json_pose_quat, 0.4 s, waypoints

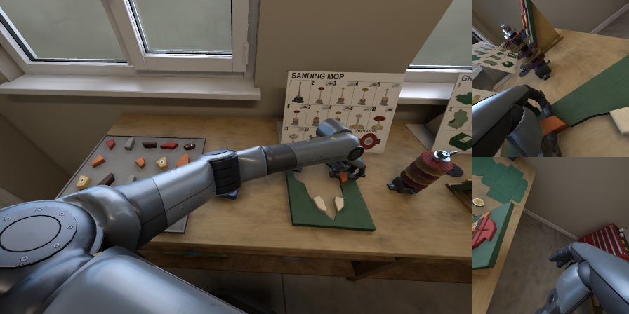R 488 -586 1182, -12 21 -97, -13 -97 -19, 96, tips 17 -13 122, 29 106 123, 6 107 125, -18 107 121. L 629 -179 798, 0 -1 -100, -39 92 0, 14, tips 17 -25 108, 26 -65 109, 6 -45 64, -14 -43 57. Base. Head 22 48. Camera 122 30 1341, 62 25 -74, 37 -93 0
{"right": {"position": [0.488, -0.586, 1.182], "rotation": [0.102, -0.991, 0.059, 0.068], "gripper": 0.096, "thumb": [0.017, -0.013, 0.122], "index": [0.029, 0.106, 0.123], "middle": [0.006, 0.107, 0.125], "ring": [-0.018, 0.107, 0.121]}, "left": {"position": [0.629, -0.179, 0.798], "rotation": [0.001, 0.202, -0.979, 0.003], "gripper": 0.014, "thumb": [0.017, -0.025, 0.108], "index": [0.026, -0.065, 0.109], "middle": [0.006, -0.045, 0.064], "ring": [-0.014, -0.043, 0.057]}, "base": [0.000, 0.000, 0.000], "head": [0.384, 0.839]}

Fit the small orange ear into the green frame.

{"right": {"position": [0.488, -0.586, 1.181]}, "left": {"position": [0.628, -0.174, 0.828], "rotation": [0.001, 0.202, -0.979, 0.001], "gripper": 0.025, "thumb": [0.017, -0.017, 0.108], "index": [0.027, -0.075, 0.110], "middle": [0.006, -0.044, 0.069], "ring": [-0.014, -0.042, 0.062]}, "head": [0.382, 0.839]}
